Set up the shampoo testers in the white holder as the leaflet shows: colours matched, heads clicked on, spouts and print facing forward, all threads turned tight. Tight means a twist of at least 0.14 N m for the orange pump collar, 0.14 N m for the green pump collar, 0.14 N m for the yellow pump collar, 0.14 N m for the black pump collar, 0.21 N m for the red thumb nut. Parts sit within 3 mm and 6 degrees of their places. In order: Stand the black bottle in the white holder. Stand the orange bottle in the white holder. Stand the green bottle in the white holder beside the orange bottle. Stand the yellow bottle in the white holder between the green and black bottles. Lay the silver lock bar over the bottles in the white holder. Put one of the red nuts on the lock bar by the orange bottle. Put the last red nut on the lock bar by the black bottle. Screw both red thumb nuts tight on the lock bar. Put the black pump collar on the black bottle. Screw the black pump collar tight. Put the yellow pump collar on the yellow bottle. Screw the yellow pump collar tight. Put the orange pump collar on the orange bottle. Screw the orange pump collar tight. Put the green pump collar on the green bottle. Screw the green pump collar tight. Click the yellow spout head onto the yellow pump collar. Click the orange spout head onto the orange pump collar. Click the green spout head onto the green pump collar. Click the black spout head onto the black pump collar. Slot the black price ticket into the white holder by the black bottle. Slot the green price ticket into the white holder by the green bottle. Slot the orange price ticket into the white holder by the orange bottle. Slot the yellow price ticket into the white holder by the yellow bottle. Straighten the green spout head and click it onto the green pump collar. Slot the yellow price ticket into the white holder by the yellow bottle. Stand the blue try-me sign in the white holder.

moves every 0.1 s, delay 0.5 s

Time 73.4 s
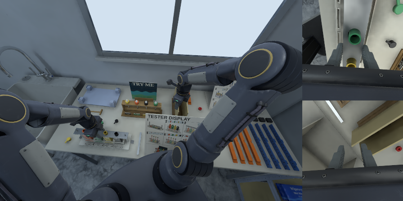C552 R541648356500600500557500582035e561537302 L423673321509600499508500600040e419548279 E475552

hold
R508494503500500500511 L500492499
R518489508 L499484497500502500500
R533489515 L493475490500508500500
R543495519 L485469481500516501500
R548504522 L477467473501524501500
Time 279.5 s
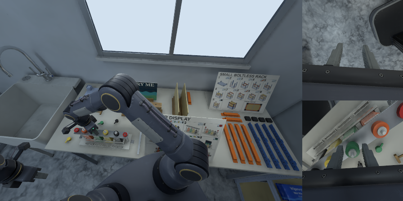C552 R414667322500600500410500544039e478564311 L374656264500600500600500491042e407538224 E475552

R502500500500441500500
R501499499500445500500e504508511
R501499499500464500500
R501499499500487500500
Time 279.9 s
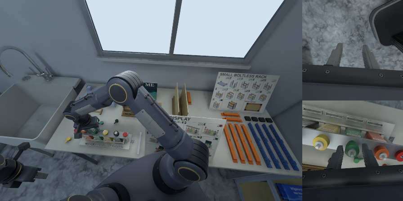C552 R414667322500600500409500459039e481567319 L374656264500600500600500491042e407538224 E475552

hold
hold
R501499500500500501482
hold
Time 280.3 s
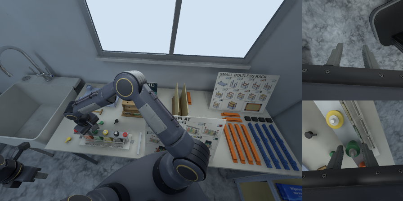C552 R414667322500600500467500406039e483570323 L374656264500600500600500491042e407538224 E475552

R501499500500500500500
hold
hold
R502499499
R502499499500504500500
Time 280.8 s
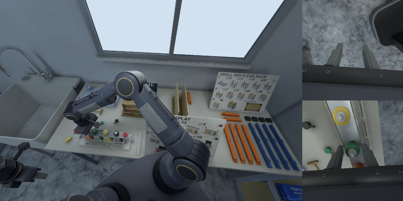C552 R414667322500600500472500404039e483570324 L374656264500600500600500491042e407538224 E475552

R502500499500524500500
R501500499500546500490
R501500499500558500500
R501500499500560500500
